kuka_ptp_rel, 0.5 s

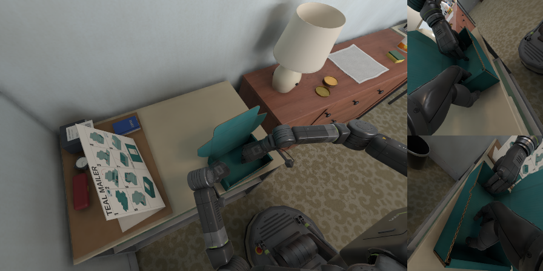R joints 76 0 -80 72 68 -61 -18, 497 155 821, 17 -13 -98, 10 99 -11, 31, tips 15 13 124, 16 75 125, 6 44 74, -10 40 66, -22 39 59. L joints 39 49 -20 87 87 -88 -69, 483 329 823, 10 2 -99, -14 99 0, 4, tips 16 -42 122, 21 -60 124, 5 -63 123, -12 -64 120, -28 -66 109. Torso joints 243. Base. Camera 308 523 1629, 43 -25 -87, -45 -89 4

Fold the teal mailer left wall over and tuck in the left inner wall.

R: PTP_REL {A1 0.01, A2 -0.10, A3 -0.02, A4 -0.10, A5 -0.03, A6 -0.01, A7 0.01}
R: GRIP(38.7)
R: SET_index({index_x -0.2, index_y 4.9, index_z -0.9})
L: PTP_REL {A1 -3.47, A2 -0.22, A3 6.01, A4 -4.76, A5 9.24, A6 0.46, A7 -6.34}
L: GRIP(0.0)
L: SET_thumb({thumb_x 0.3, thumb_y -2.8, thumb_z -1.1})
L: SET_index({index_x -0.2, index_y 2.5, index_z -1.1})
L: SET_middle({middle_x -0.2, middle_y 2.5, middle_z -0.5})
L: SET_ring({ring_x -0.2, ring_y 4.0, ring_z 0.5})
L: SET_little({little_x 1.0, little_y 2.4, little_z 0.2})
SET_base({forward 0.0, left -0.1, turn_left -0.04})
